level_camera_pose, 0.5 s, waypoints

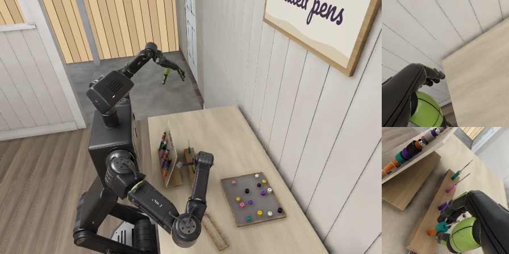R -11 935 824, 0 100 0, -19 0 98, 11, tips 15 34 125, 24 61 125, 6 59 125, -10 43 56, -22 41 51. L -132 688 1325, 0 100 0, -95 0 -30, 96, tips 15 12 123, 21 -106 124, 4 -106 125, -13 -107 122, -28 -104 102. Base. Camera 1035, -3 62 79, 100 5 0
R497734456500600500481500598011t500500500i500500500m500500500r500500500l500500500 L467672581500600500405500470096t500500500i500500500m500500500r500500500l500500500 B500500500

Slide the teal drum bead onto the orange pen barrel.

R497733456500600500481500598018t500495500i500505501m500504500r500499500l501500500
